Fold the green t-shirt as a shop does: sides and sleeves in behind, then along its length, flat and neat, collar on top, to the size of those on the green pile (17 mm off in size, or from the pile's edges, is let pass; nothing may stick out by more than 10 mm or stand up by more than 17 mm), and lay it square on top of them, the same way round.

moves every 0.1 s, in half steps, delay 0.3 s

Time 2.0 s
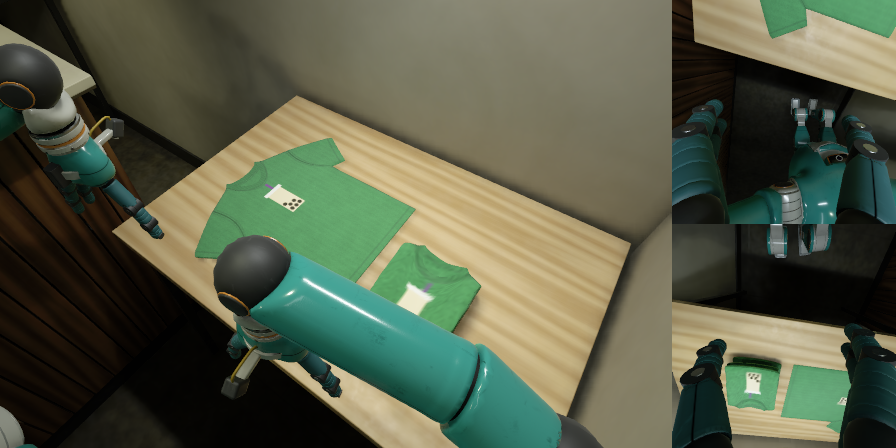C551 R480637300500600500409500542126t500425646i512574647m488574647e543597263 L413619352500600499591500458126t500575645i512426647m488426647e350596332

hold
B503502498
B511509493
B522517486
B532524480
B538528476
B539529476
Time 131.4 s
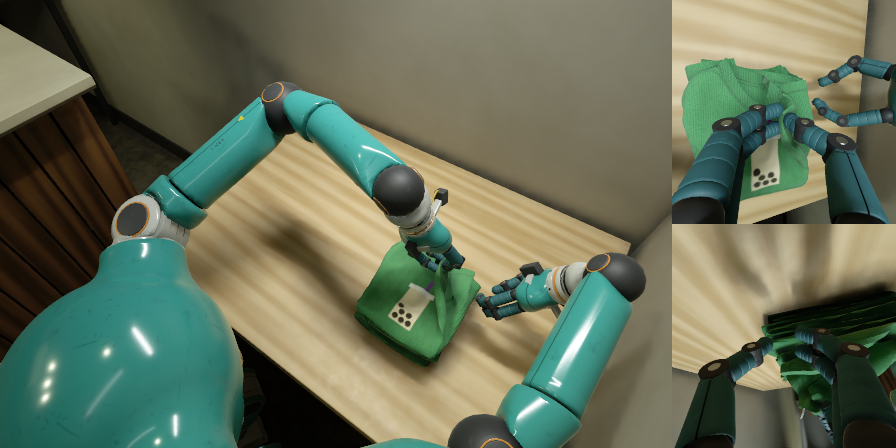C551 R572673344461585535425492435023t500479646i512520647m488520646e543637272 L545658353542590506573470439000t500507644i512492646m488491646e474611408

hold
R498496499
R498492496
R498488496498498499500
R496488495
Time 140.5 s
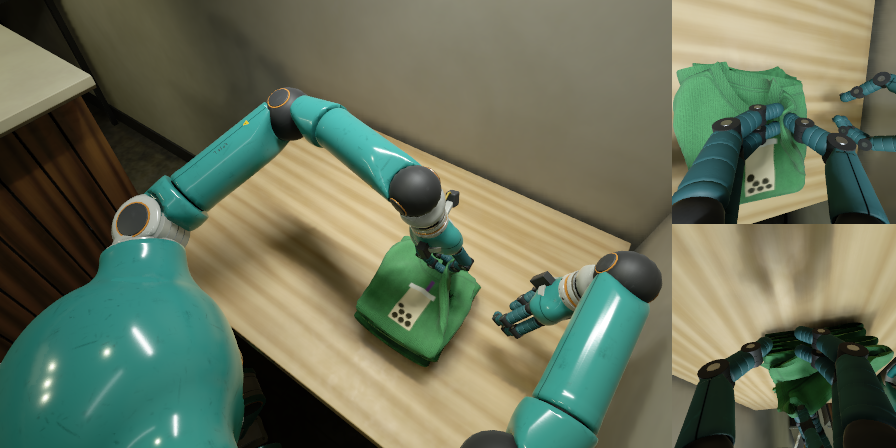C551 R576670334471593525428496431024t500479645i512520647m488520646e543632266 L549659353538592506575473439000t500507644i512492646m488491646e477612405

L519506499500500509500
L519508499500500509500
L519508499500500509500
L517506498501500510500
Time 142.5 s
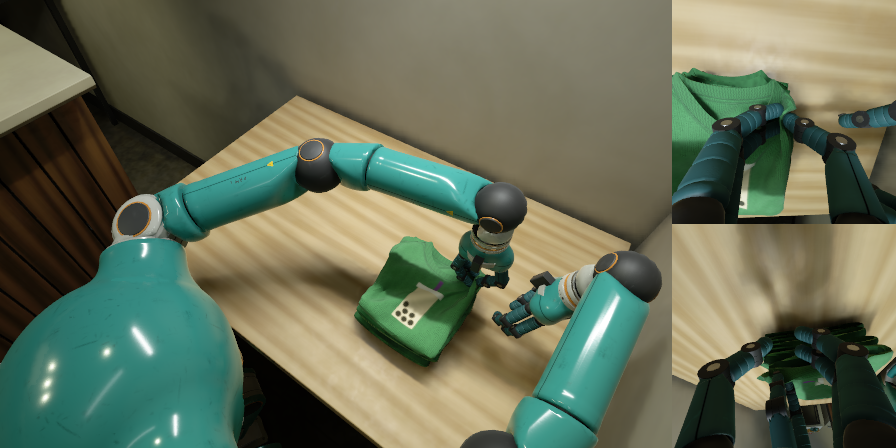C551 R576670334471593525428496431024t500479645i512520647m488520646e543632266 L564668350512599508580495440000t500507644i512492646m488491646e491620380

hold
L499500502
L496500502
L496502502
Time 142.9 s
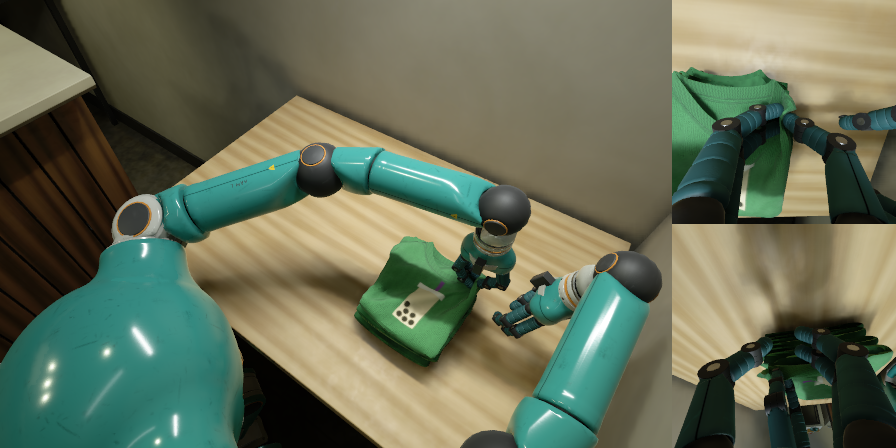C551 R576670334471593525428496431024t500479645i512520647m488520646e543632266 L564669350511599509580496440000t500507644i512492646m488491646e491621378

L495502504
hold
L496502502
Lt500496498i500504498m500504498
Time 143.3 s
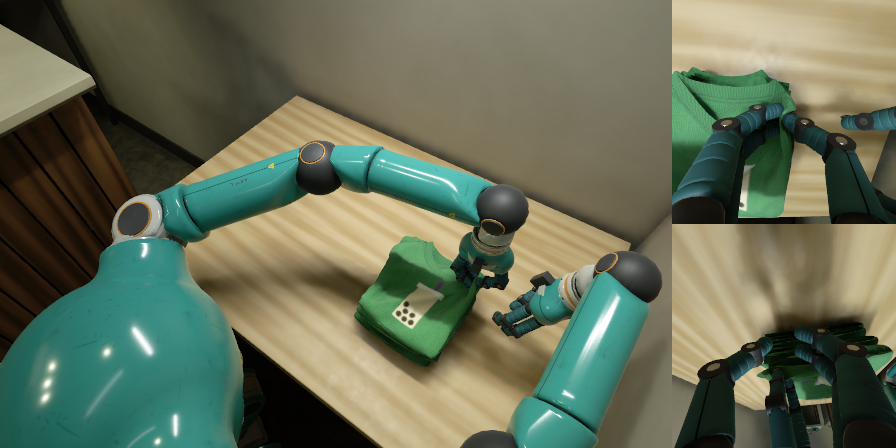C551 R576670334471593525428496431024t500479645i512520647m488520646e543632266 L564669350511599509580496440000t500507644i512492646m488491646e491620379

L500500500t500503500i500498500m500498500
L504498498t500509502i500493501m500494501
Li500494501
L504498498t500510501i500492501m500492501
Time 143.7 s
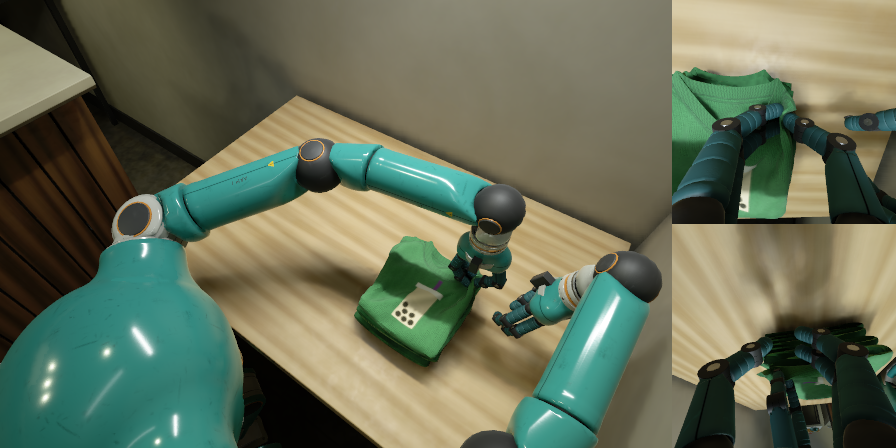C551 R576670334471593525428496431024t500479645i512520647m488520646e543632266 L563669351511599509580496440000t500508644i512491646m488491646e491620380

Lt500504500i500496500
L500496500t500504500i500496500m500493500
L500494500m500494500
L500492500m500496500
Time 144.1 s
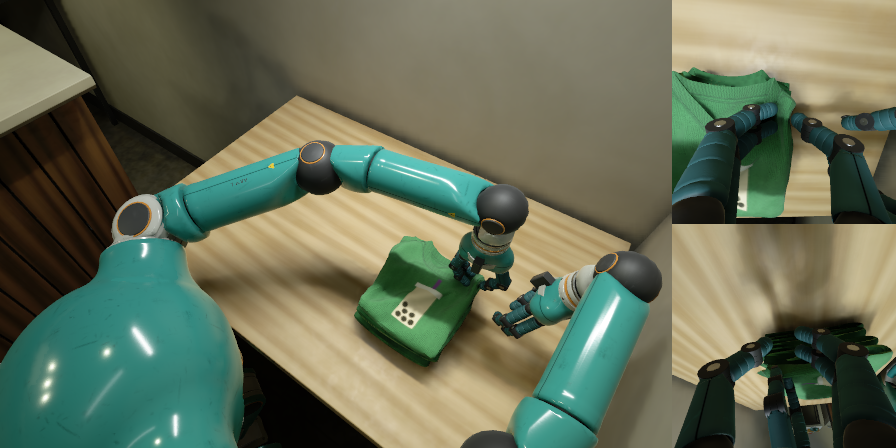C551 R576670334471593525428496431024t500478645i512520647m488520646e543632266 L564669350511599509580496440017t500518646i512484647m488485646e491620379

L499490502m500500501
L498488503498500499500m500502500
L495484504
L495484504499500497500
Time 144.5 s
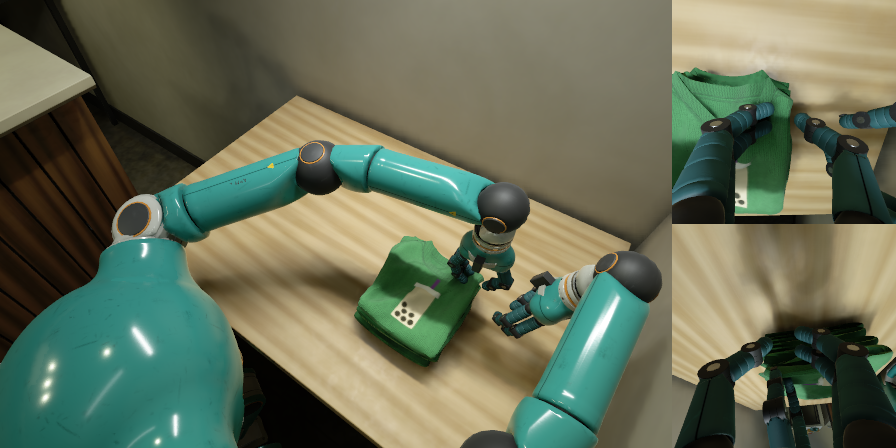C551 R576670334471593525428496431024t500479645i512520647m488520646e543632266 L564668350511599509580496440023t500520646i512481647m488479646e491620379

L494482506499500497500
L492484509
L490484510498500499500
L491488508
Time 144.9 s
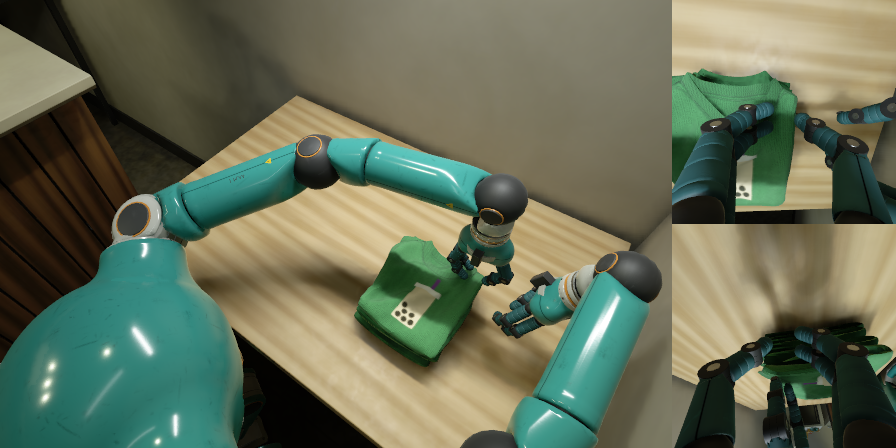C551 R576670334471593525428496431024t500479645i512520647m488520646e543632266 L563664351513599508580495440022t500520646i512481647m488481647e490618380

L493490508498500499500
L495494504
hold
hold
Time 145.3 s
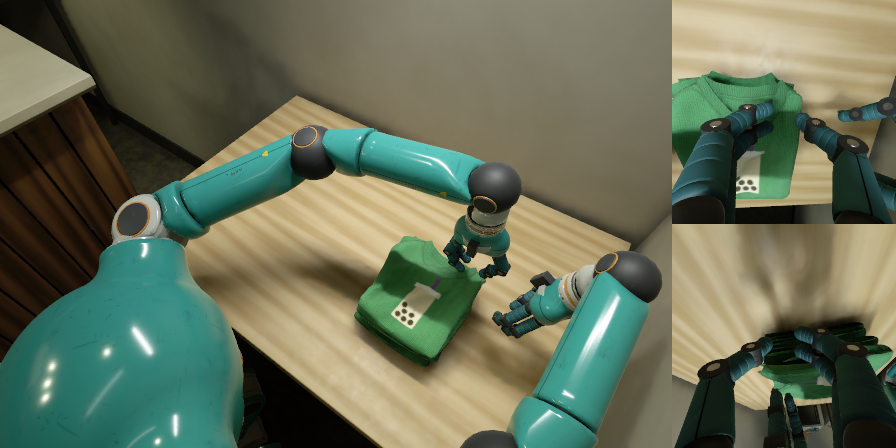C551 R576670334471593525428496431024t500479645i512520647m488520646e543632266 L561661353513599507580493440022t500520646i512481647m488481647e488616384

hold
L496498502498496499500t500501500i500499500m500499500
L491498504498490499500
L486496508497486498500
L482496508494484499500
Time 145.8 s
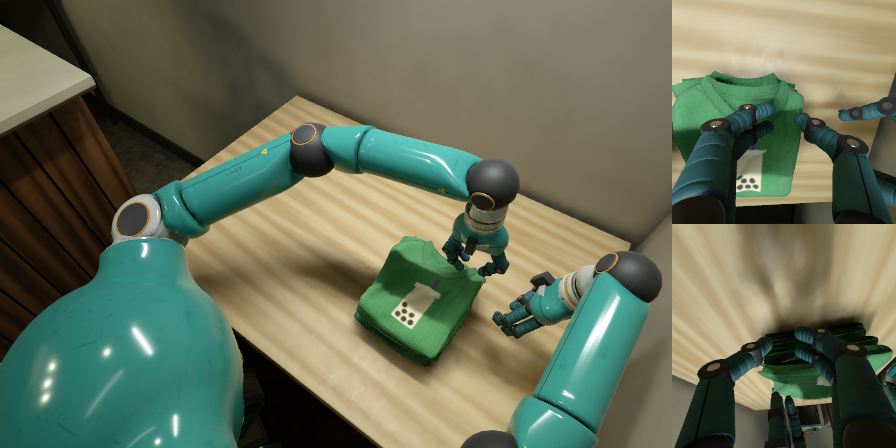C551 R576670334471593525428496431024t500479645i512520647m488520646e543632266 L560661354514599507579493440022t500520646i512481647m488481647e488616385

L478496510494480499500
L477496512494476499500
L473496515491472500500
L471496515491470500500
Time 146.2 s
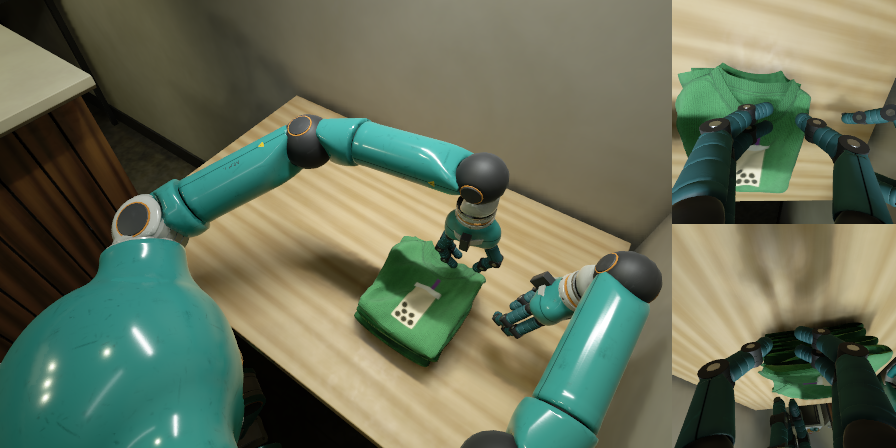C551 R576670334471593525428496431024t500479645i512520647m488520646e543632266 L557660355514599505586490449024t500521646i512480647m488480647e486615390

L468496516491470500500
L468496516491470500500
L466496520491466500500
L464498519490466501500
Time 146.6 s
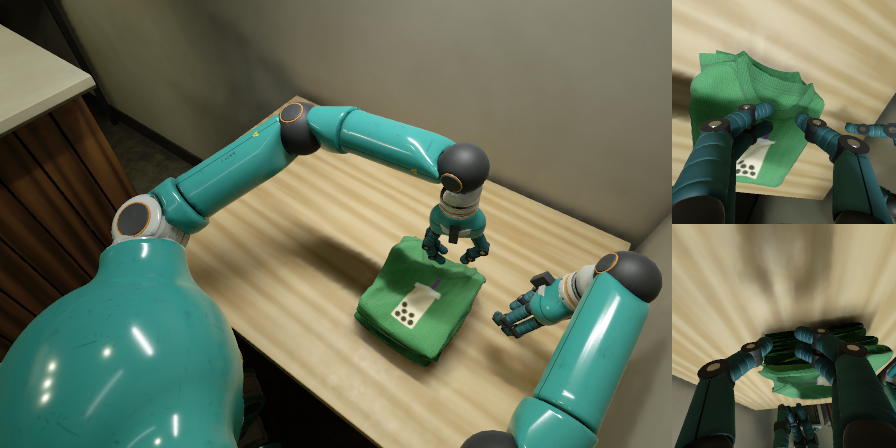C551 R576670334471593525428496431024t500479645i512520647m488520646e543632266 L552659358514599503593487467024t500521646i512480647m488480647e482614398

L462498518490466501500
L462500518490466501500e468490537
L462500518490466501500
L462502518490466501500
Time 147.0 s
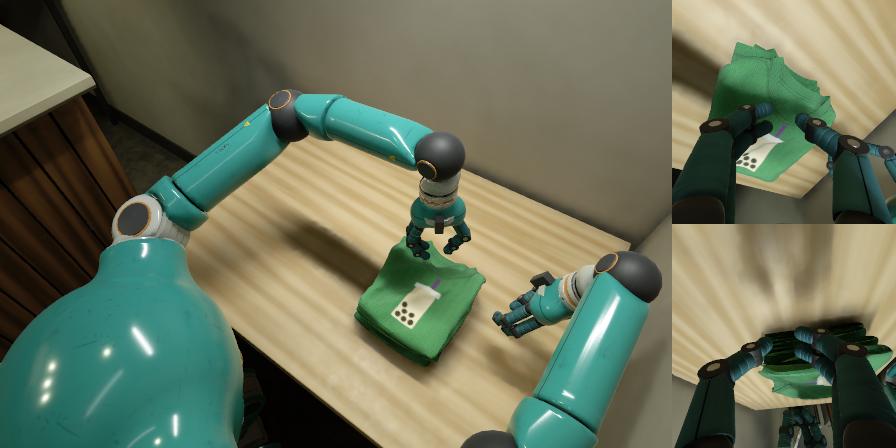C551 R576670334471593525428496431024t500479645i512520647m488520646e543632266 L543658362514599499599486494024t500521646i512480647m488480647e477613406

L464504519492468502500
L464504519492470502500
L465504517492470502500
L465506517492470502500
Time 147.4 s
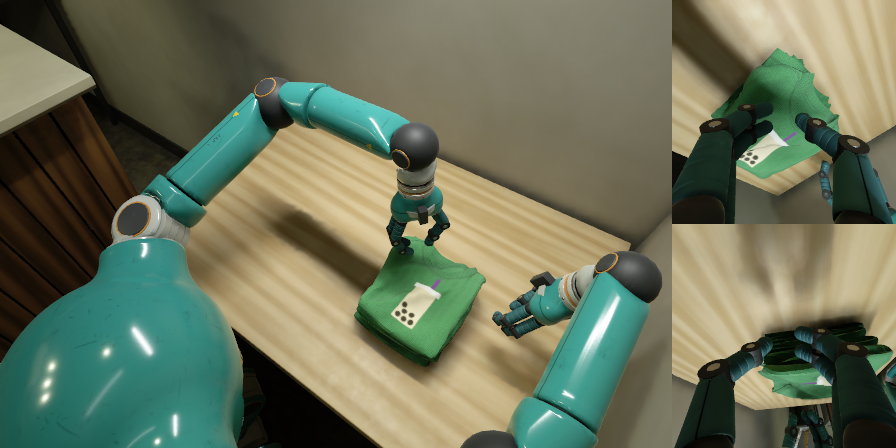C551 R576670334471593525428496431024t500479645i512520647m488520646e543632266 L536658365515599496597486518024t500521646i512480647m488480647e470612414

L468508516492474502500
L471508515492476502500
L474506513494478503500
L475506511494478503500
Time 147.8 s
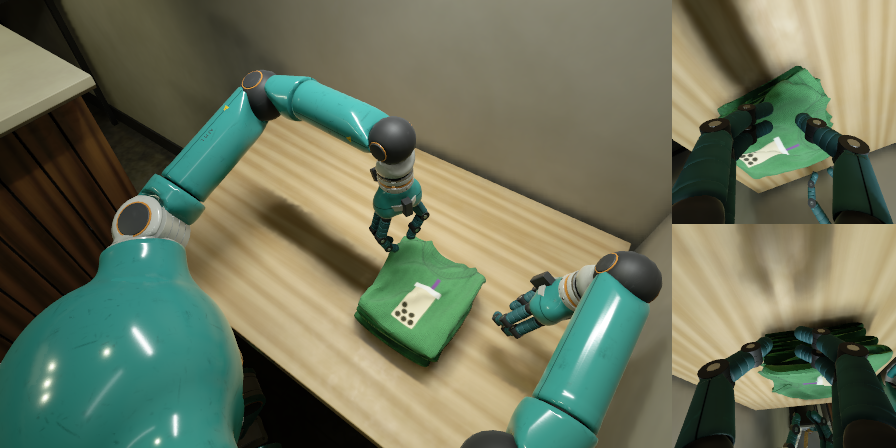C551 R576670334471593525428496431024t500479645i512520647m488520646e543632266 L527660370515599493590490543024t500521646i512480647m488480647e463612421

L478508510495482502500
L480506511495484502500
L483504509496488502500
L488504505497492501500
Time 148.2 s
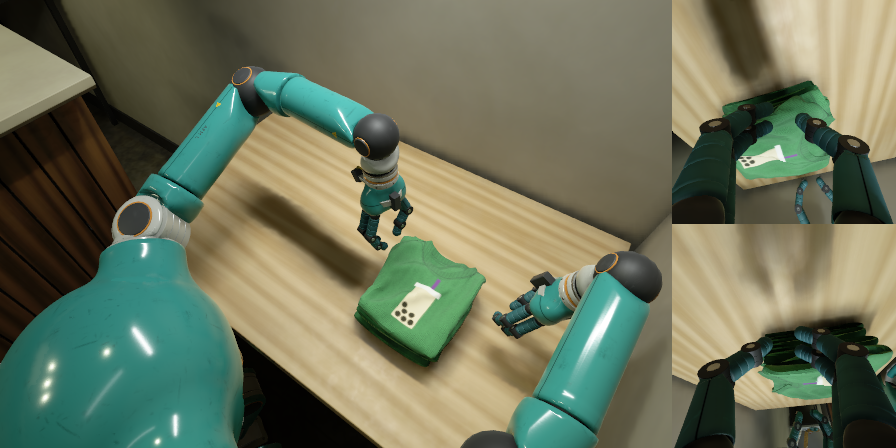C551 R576670334471593525428496431024t500478645i512520647m488520646e543632266 L522661372514599491582494558024t500521646i512480647m488480647e458613425

hold
L497500501500498500500
hold
L500500500
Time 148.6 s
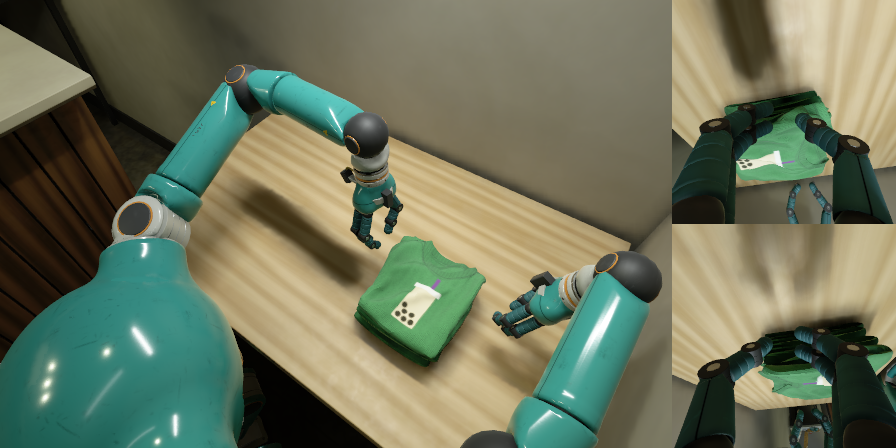C551 R576670334471593525428496431024t500478645i512520647m488520646e543632266 L519662374514598490577496564024t500521646i512480647m488480647e454614428

Lt500502500i500498500m500498500
R496496502501498498500 L502502501
R493492505 L502504501
R489488507500496500500 L500506500
R485486510502496501500 L500506500498498499500
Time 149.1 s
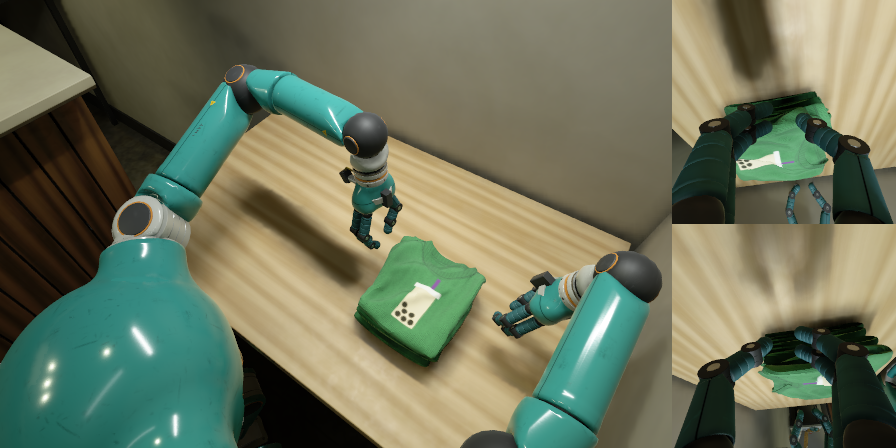C551 R576670334471593525428496431024t500479645i512520647m488520646e543632266 L518662374514598490576496564026t500522646i512479647m488479647e454614428

R481484512502494501500 L501506503
R479482513502494501500 L501508503
R477482517503494499500 L500510500497500501500
R476486518503492499500 L502510501497498501500
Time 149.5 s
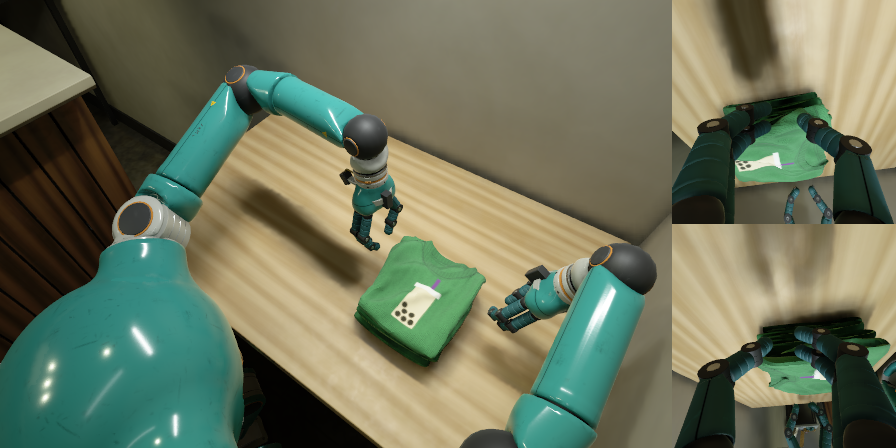C551 R573667336471592525430497429024t500478645i512520647m488520646e543631267 L519663374515598489576496565028t500523646i512478647m488478647e454614429

R473490519503492499500 L502510501498498499500
R470494520503492499500 L502510501498498499500
R469496522503490499500e497492505 L502510501498498499500
R467498525502488501500 L502508501498498499500
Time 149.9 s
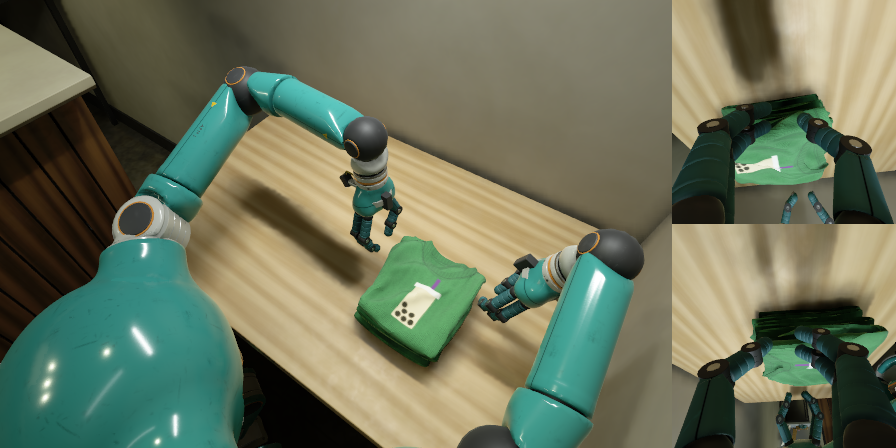C551 R568664339470592525434499425024t500478645i512520647m488520646e542630267 L519665374515598488575497566028t500523646i512478647m488478647e453615429

R466500527503488499500 L502508501
R466502527504490500500 L502510501498498499500
R467500525504490500500 L503510499497498498500
R467500525503490499500 L502508501
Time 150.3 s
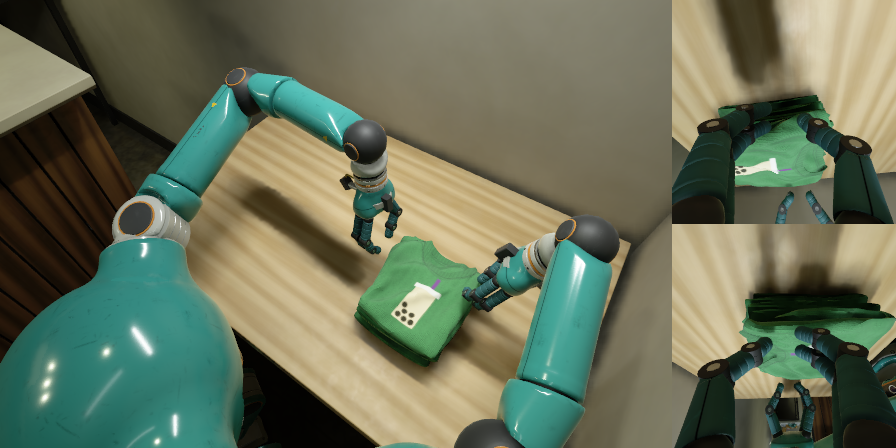C551 R561663344468592524440500420024t500478645i512520647m488520646e542629269 L519667374516598487574497567028t500523646i512478647m488478647e453616430

R467500525503490499500 L502506501498498499500
R467500525504492498500 L503506499497498501500
R471502523504494498500 L503506499
R472506521503494499500 L503506499498498499500
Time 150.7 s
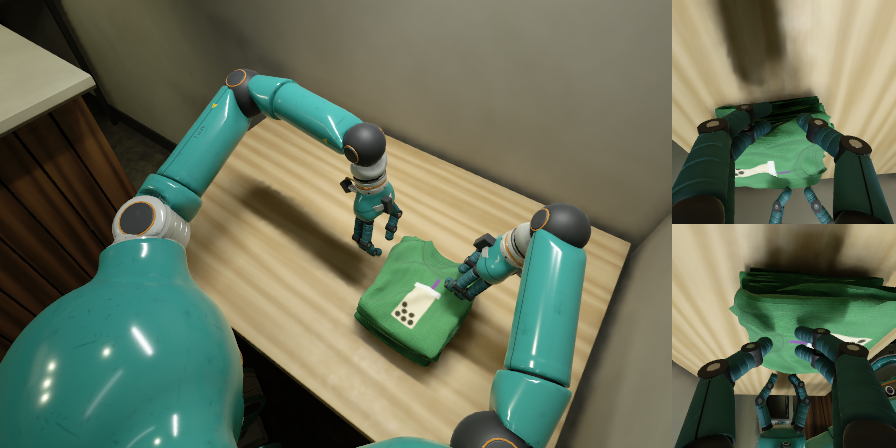C551 R554663350467591524446503416024t500478645i512520647m488520646e542630271 L520669374517598485574498568028t500523646i512478647m488478647e452617430

R473508519501494498500 L502506501
R476508518501494498500 L502504501498500499500
R479508516503496499500 L502502501498500499500
R483508513502496501500e499498506 L503502499498498499500
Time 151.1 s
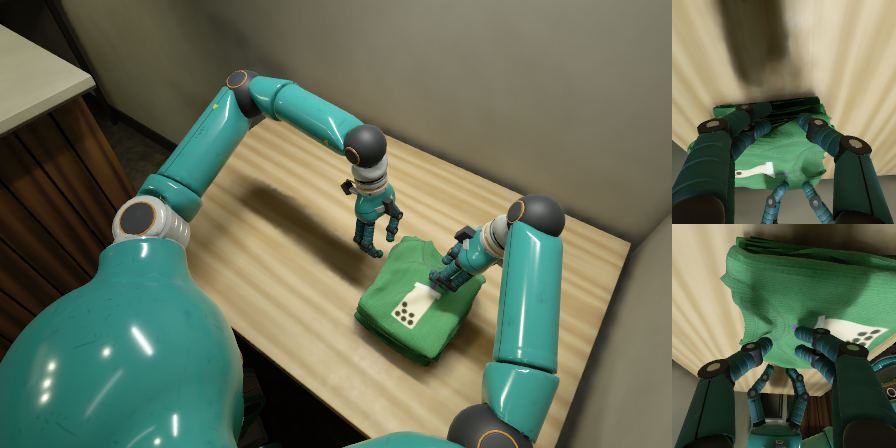C551 R548664355467591524451505413024t500478645i512520647m488520646e542631273 L520670374517597484572498569028t500523646i512478647m488478647e453618431

R487506511500496500500
R491504508501498498500 L500502500
R495502504
hold
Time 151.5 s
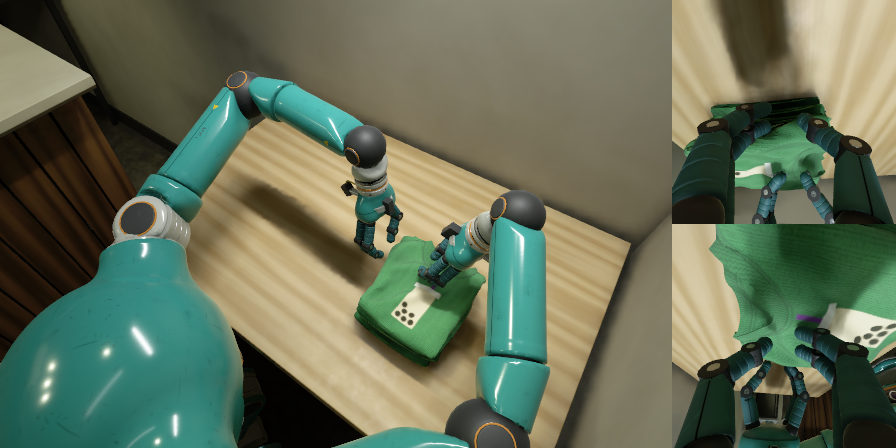C551 R544666358467591524454506412024t500478645i512520647m488520646e541631275 L521671374518597483572499569028t500523646i512478647m488478647e452619431

hold
L501500498501502498500
R498500499 L502500497502506497500e502494497
R497500501 L503502495504508498500e502492497
L504502493506510497500
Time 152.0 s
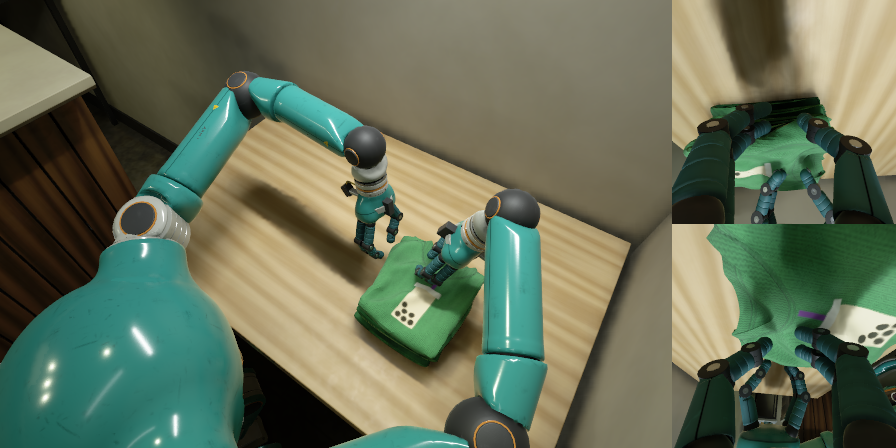C551 R543666359468591524454507411024t500478645i512520647m488520646e541631276 L521671374518597483572499569028t500523646i512478647m488478647e452619431

R499502502 L504502493507510495500
L504502493505510496500
L507502492504508498500
R499500502 L509500492
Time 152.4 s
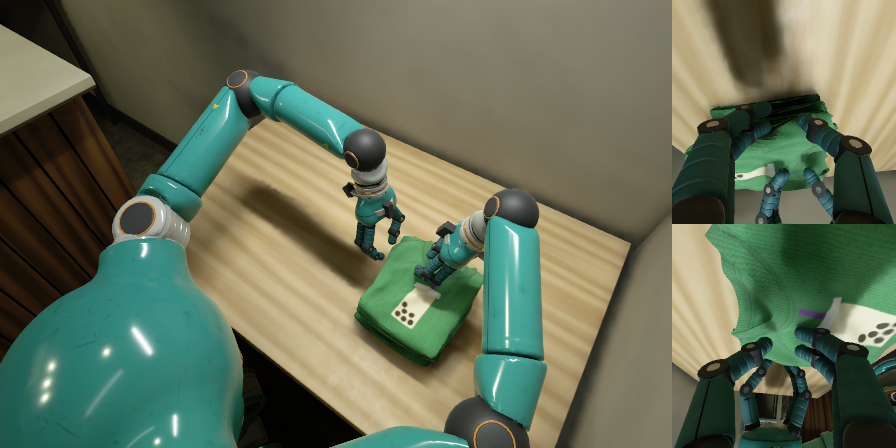C551 R542666359468591524454507411024t500478645i512520647m488520646e541631276 L521671373519597485575496566028t500523646i512478647m488478647e453618430

R497502501 L509500492
R496502502 L508500493
L511500493
R499500502 L511500493
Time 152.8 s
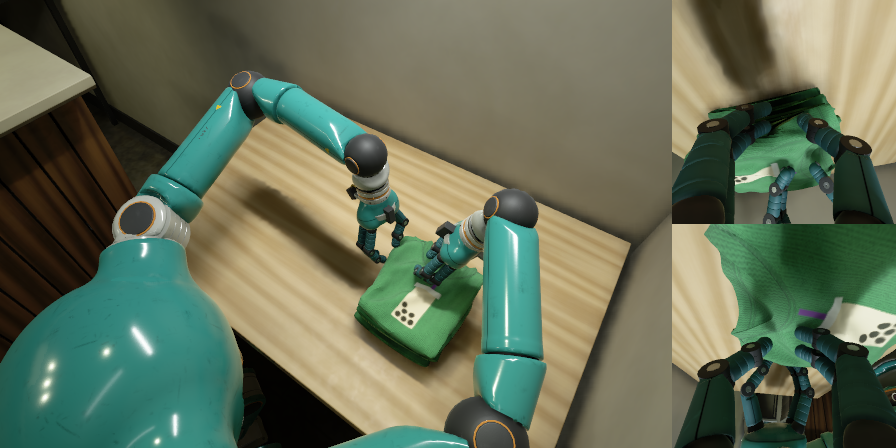C551 R542666359468591524454507411024t500478645i512520647m488520646e541631276 L523672372520597487579492561028t500523646i512478647m488478647e455618429

R499500502 L509500492
L508500493
R497500501 L507500495
L506500497
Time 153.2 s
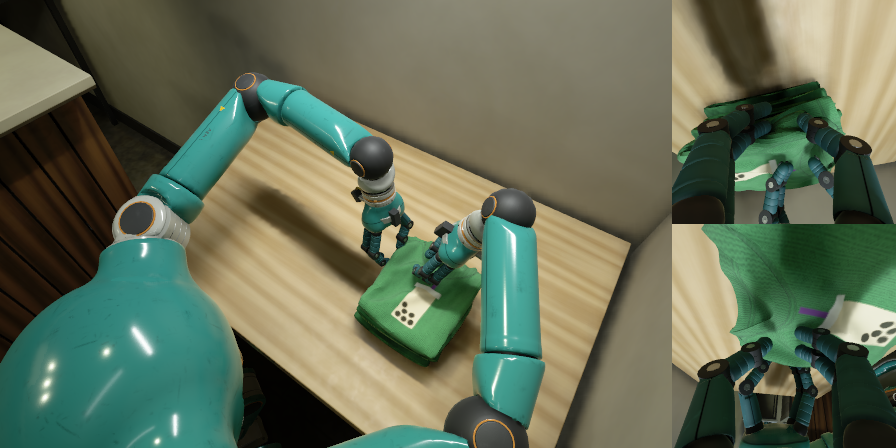C551 R542667360468591524454507411024t500478645i512520647m488520646e541632276 L525672370520597487579492561028t500523646i512478647m488478647e457618428

R499502502 L504502498
L504504498
hold
L501504498
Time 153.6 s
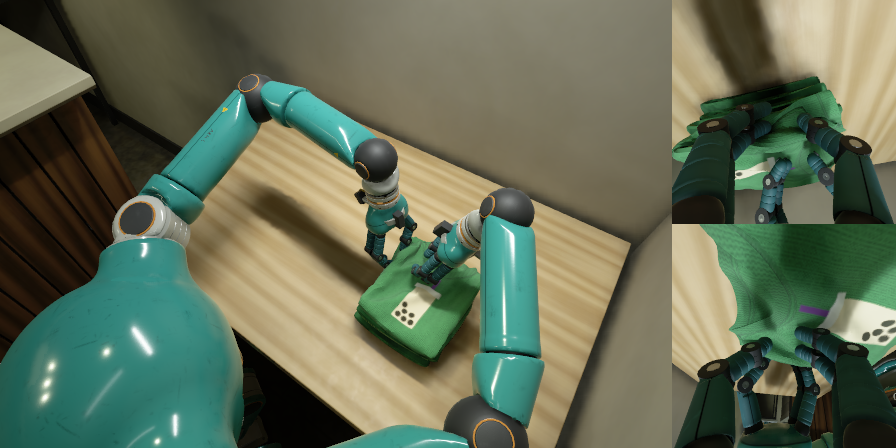C551 R541667360468592524454507411024t500478645i512520647m488520646e541632276 L527672369520597487579492561028t500523646i512478647m488478647e459618427

L500504500
hold
hold
hold
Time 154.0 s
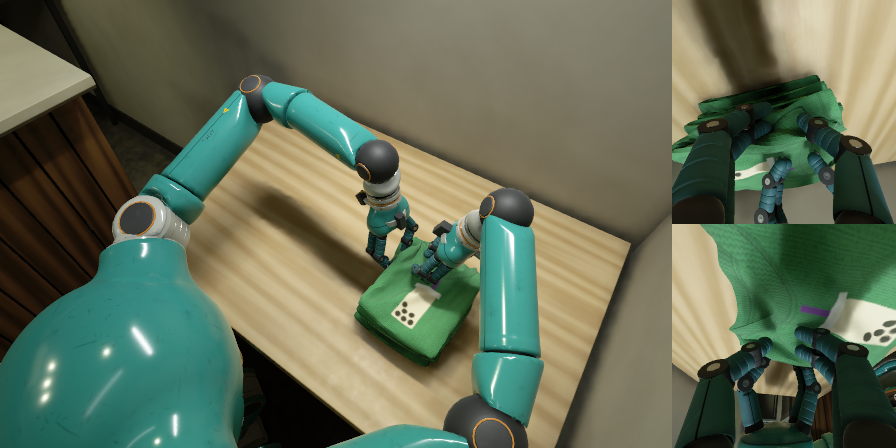C551 R541667360468591524454507411024t500478645i512520647m488520646e541632276 L527672368520597487579492561028t500523646i512478647m488478647e459618426

R497500501 L499500502t500500499
R496500502 L497498501
R495498504 L496496502
R495498504 L495496504
R493498505498500499500 L492498507
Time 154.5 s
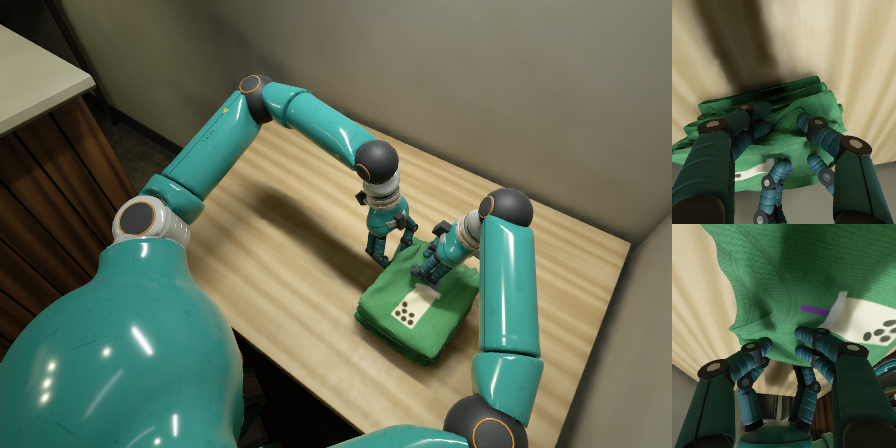C551 R541667360468591524454507411024t500478645i512520647m488520646e541632276 L527673369520597487579492561027t500523645i512478647m488478647e459618426

R490500506 L490498506499500497500t500500501
R490500506498500496500 L489498507
R492500507 L488498509499498497500
R491500508498500496500 L488500509497498498500
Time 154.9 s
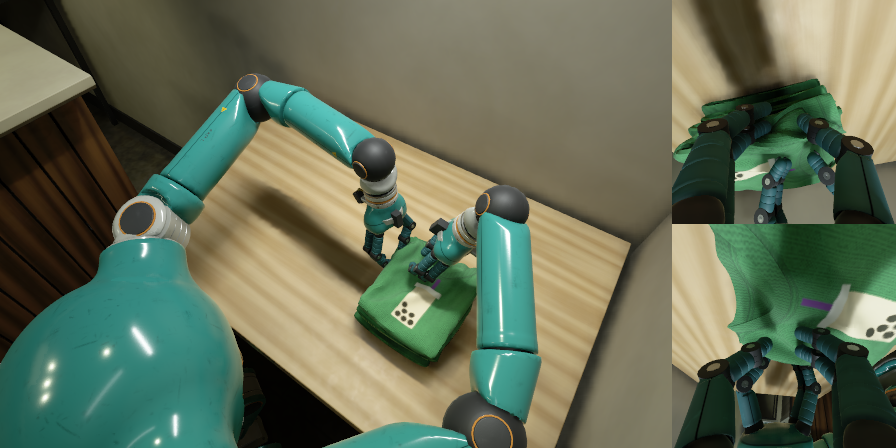C551 R540667361468592523454507411024t500478645i512520647m488520646e541631277 L525672370521597487579491561028t500523645i512478647m488478647e458618427

R491502508498500496500 L488500509497498498500
R489502507497500494500 L487498511497498498500
R489504507496500491500 L487498511
R489504507496500491500 L485498510498500499500
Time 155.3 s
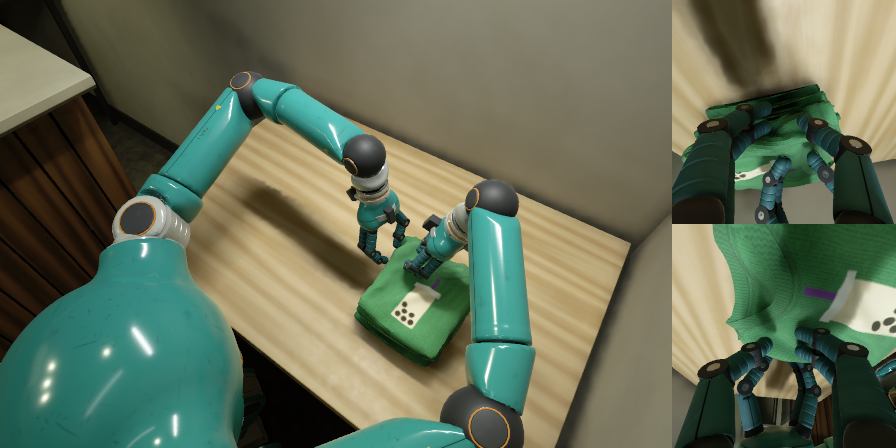C551 R538667362470593522454507411024t500478645i512520647m488520646e540631279 L523672371523596486578491562028t500523646i512478647m488478647e454618430

R488506509496500491500 L486498508498498499500
R489506507495500493500 L488496509498498499500
R489506507495500493500 L488498509498498499500
R492506507495500493500 L488498509
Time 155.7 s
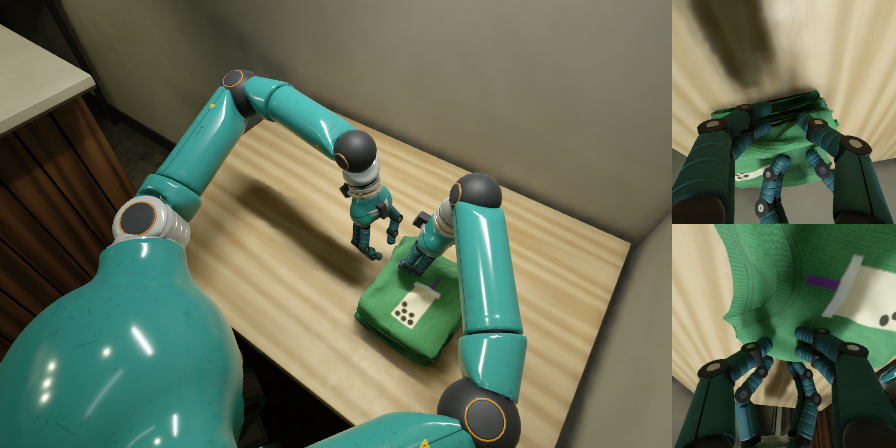C551 R535667364476595519455507411024t500478645i512520647m488520646e540629281 L520671374524596484577491563028t500523646i512478647m488478647e450619432

R492508507495500493500 L486496508497500501500
R494508503496500495500 L487496506497500501500
R496508502496500495500 L490498506498498499500
R497508501 L493498505498498499500
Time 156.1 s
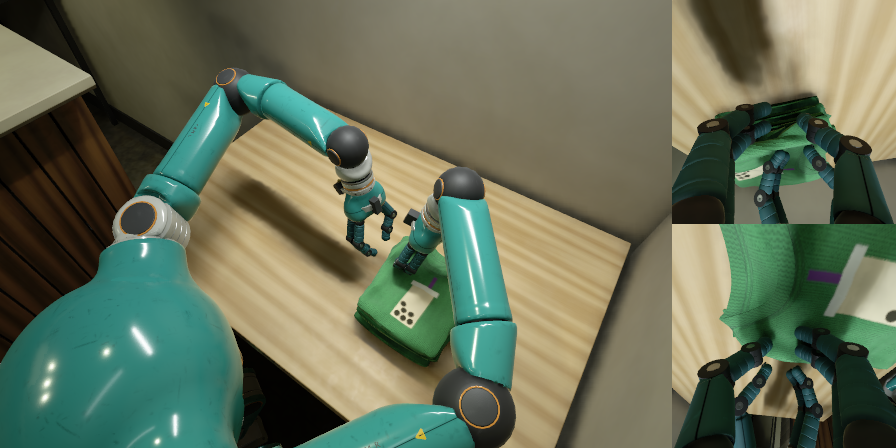C551 R533669366482597516455506411024t500478645i512520647m488520646e538628284 L517671375525595483576491564028t500523646i512478647m488478647e447619434

R497508501498500496500 L493498505
R499508502i500501500 L493498505
Ri500501500 L495500504
hold
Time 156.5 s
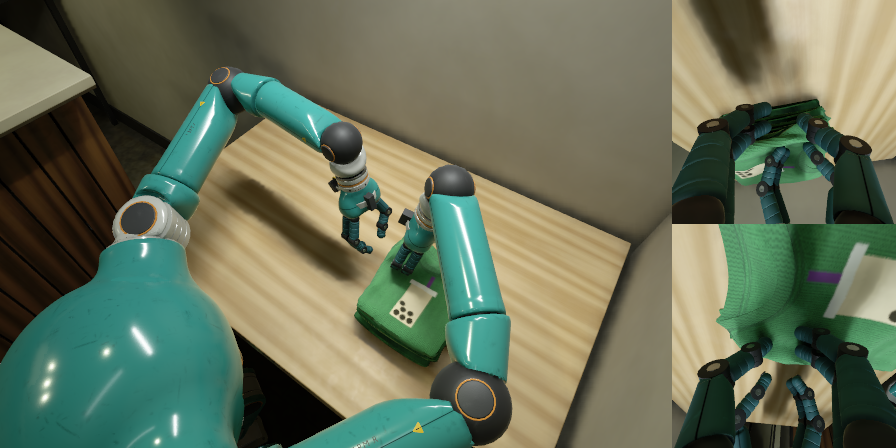C551 R533670366485598513455505411024t500478645i512519647m488520646e538628285 L515670377525595482576492565028t500523646i512478647m488478647e443619435

Ri500501500
L500500500
R499504502
R499504502498500499500
R500504500494500499500i500501501
R499504502491500500500
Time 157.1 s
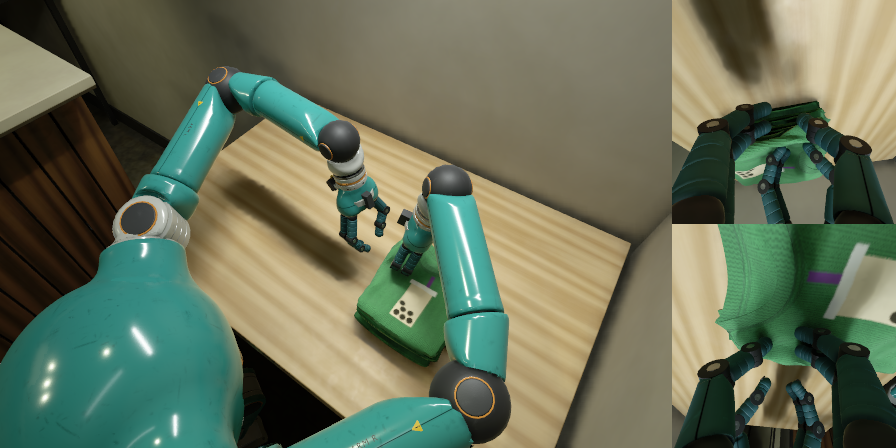C551 R533671366486598513456505411024t500479645i512520646m488520646e538628286 L514670377525595482576492565028t500523646i512478647m488478647e442619436

R499506502487500499500i500502501
R499506502484500500500i500502501
R499506502484500500500
R498506499487498499500m500501500
